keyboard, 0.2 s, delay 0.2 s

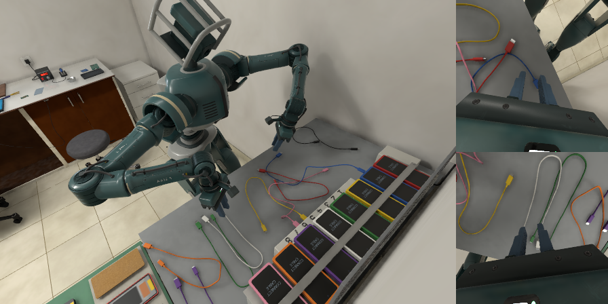R -82 648 439, 16 99 -6, -40 1 -92, 23. L 140 679 776, -34 94 1, 3 0 100, 27. Base. Camera 766, -7 66 74, 99 10 0

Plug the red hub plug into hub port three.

L> a20 f9 s25 e11
